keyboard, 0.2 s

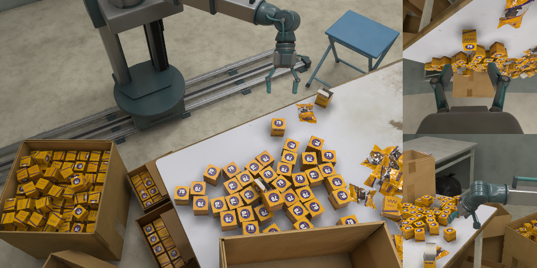R 234 914 779, -5 77 -64, 100 0 -8, 74. Camera 1062, -4 83 55, 100 4 0

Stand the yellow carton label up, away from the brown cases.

esc
